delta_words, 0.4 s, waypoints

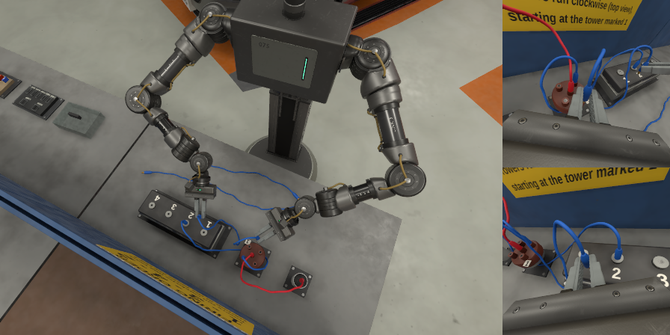R -240 1035 269, -8 57 -82, -99 1 11, 13. L -11 1014 178, -77 49 -40, -46 0 89, 13. Base. Camera 1191, -4 91 41, 100 4 0

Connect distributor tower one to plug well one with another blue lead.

R right 7 down 14 near 52 tipnear 1 cw 1 tipleft 1 close 13 L left 35 down 14 near 19 tipnear 1 ccw 1 tipleft 2 close 13 B500500500
